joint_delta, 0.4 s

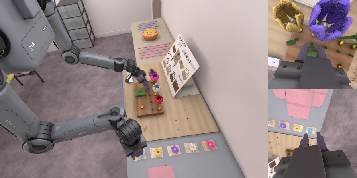R joints -6 4 -10 98 66 -93 13, 360 -280 211, 0 -1 -100, -93 -37 0, 29. L joints -3 3 -2 75 1 -46 9, 470 262 104, 42 3 -91, 12 -99 2, 34. Torso joints 717. Base. Camera 419 -565 928, -4 69 -72, 99 -9 -13

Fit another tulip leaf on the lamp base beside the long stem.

L429512540673458369494496
